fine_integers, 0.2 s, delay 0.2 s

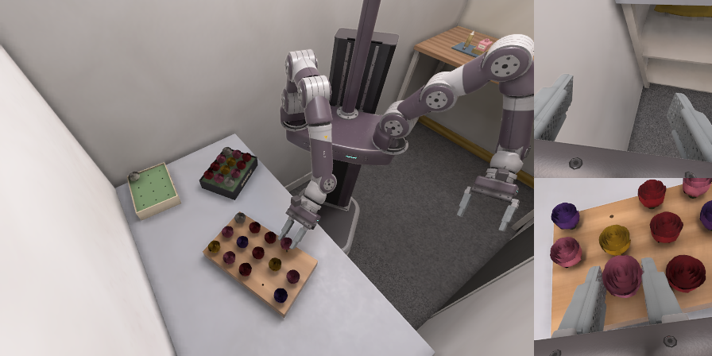R 551 -39 106, 78 -24 -58, -30 -95 0, 37. L 304 484 175, 75 -8 -65, -40 -85 -35, 94. Base. Camera 929 93 904, -57 -29 -77, -39 92 -5
55103,-3950,10582,26463,-4104,13633,3703,30381,48436,17516,-26067,7914,-12220,9400,0,0,0

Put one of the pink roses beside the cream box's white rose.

54218,-10236,16692,26118,-4858,13445,3414,30364,48423,17533,-26047,7914,-12222,9400,-1,0,0
